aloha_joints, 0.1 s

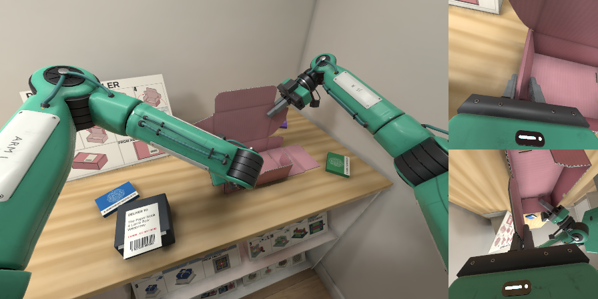R joints 84 26 -65 57 -54 95 -77, 704 -112 183, -31 74 -59, -91 -40 -3, 3. L joints 104 13 -111 116 62 -93 130, 546 37 39, 59 27 -76, 42 -91 1, 28. Torso joints 546. Base. Camera 140 5 487, 76 5 -64, 7 -100 0
[1.815, 0.233, -1.942, 2.023, 1.080, -1.623, 2.269, 0.25, 1.467, 0.461, -1.135, 0.993, -0.936, 1.665, -1.350, 0.03, 0.546, 0.000, 0.000, 0.000]

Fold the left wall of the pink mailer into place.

[1.799, 0.281, -1.917, 1.977, 1.144, -1.576, 2.186, 0.21, 1.470, 0.445, -1.146, 0.973, -0.931, 1.700, -1.347, 0.00, 0.546, 0.000, 0.000, 0.000]
